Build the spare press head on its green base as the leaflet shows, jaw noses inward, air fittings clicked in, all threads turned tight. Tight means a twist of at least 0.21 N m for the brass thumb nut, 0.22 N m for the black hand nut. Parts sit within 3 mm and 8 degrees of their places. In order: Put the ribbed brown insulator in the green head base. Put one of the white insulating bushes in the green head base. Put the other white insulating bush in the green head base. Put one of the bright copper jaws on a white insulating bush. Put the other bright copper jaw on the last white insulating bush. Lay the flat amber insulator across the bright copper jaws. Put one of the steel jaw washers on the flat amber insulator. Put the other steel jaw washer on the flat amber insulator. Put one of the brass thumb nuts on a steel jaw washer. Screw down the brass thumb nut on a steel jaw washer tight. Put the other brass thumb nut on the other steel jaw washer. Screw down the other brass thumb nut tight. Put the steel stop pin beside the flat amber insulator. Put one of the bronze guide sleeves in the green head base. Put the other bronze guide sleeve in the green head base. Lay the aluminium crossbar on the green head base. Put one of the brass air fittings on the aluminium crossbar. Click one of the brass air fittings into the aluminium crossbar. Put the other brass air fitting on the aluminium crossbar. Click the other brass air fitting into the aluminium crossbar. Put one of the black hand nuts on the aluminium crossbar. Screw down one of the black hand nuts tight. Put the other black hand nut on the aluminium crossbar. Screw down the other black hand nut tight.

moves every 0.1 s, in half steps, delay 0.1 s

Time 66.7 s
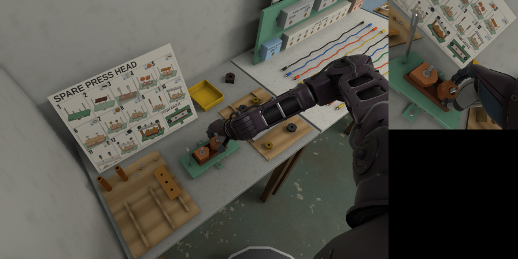C554 R508674358501600499440502580035t513515605i520563605m506563605r492536547l482535543e581598349

R498510499
R498508499
R500510497
R500510497
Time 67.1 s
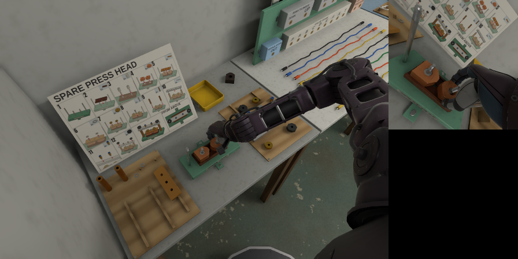C554 R508675358501600499440501580035t513515605i520562605m506562605r492536547l482535543e581600349

R498498499
hold
hold
hold
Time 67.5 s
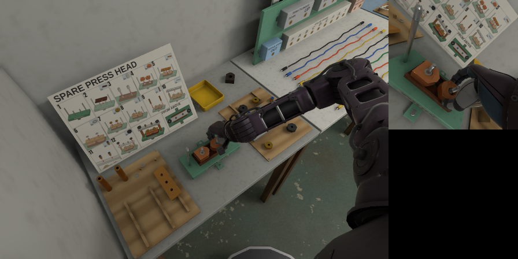C554 R508675358501600499440501580035t513515605i520562605m506562605r492536547l482535543e581600349

hold
hold
Rt500510498i500496499m499496499
R501498498t500501500i500499500m500499500
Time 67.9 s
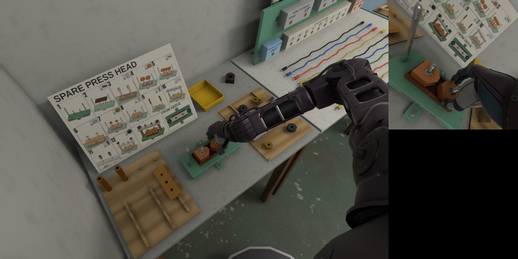C554 R508675358501600499440502580035t513515605i520562605m506563605r492536547l482535543e581600349

Rt500498500i500502500m500502500
Rt500496500i500504500m500504500
Rt500495500i500506500m500506500r500500501l500500501
Rt500497500i500504500m500504500r500498505l501498503
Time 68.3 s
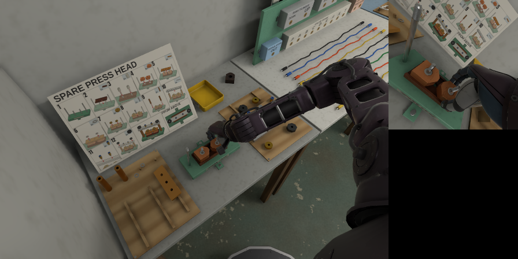C554 R508675358501600499440501580042t513511605i520566605m505566605r492536547l482535543e581600349

Rr500499504l500499503
Rr500498504l501498503
Rt499501499r500500504l500499504
hold
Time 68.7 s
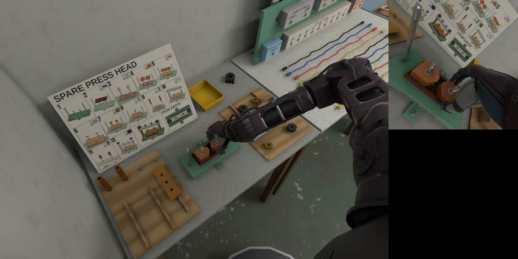C554 R508675358501600499440501580047t513509605i520569605m505569605r492534552l482533546e581599349

Rr500501503
Rr500500502l500500501
hold
R498496499t500498500i500502500m500502500
R498478496
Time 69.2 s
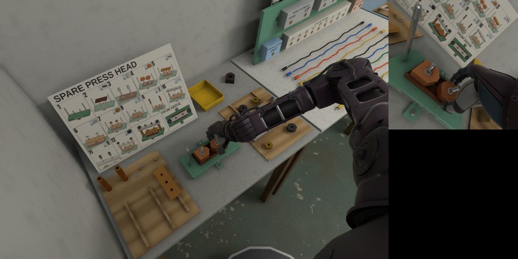C554 R508675358501600499440502580046t512510604i520569605m505569605r492534555l482533549e581599349

R498456493500498500500l501500501
R496434473498486499500
R494428448497472497500
R491454423495460493500
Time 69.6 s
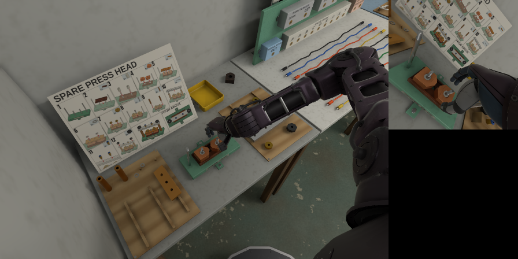C554 R507665355502600498435502576049t512508604i520570605m505570605r492534556l482533550e582594351

R488488405494450492500
R485510399492446491500
R481516401492444491500
R473516413495444491500
